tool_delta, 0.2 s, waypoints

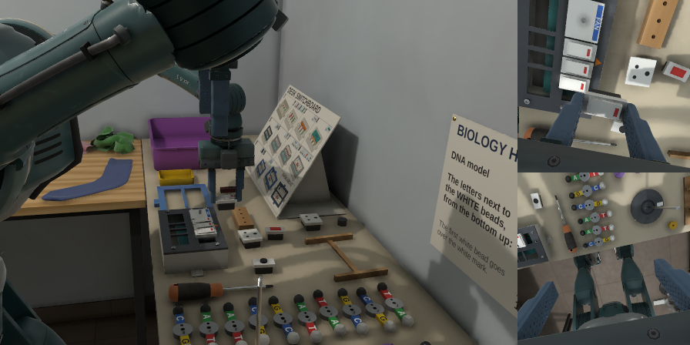R -58 173 681, 0 100 0, 24 0 -97, 110. L -55 425 982, 1 100 2, 97 -1 23, 45. Base. Camera 562, 1 35 94, 100 -4 0

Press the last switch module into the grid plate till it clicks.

R500500500 L477466514500499499488 B500500500
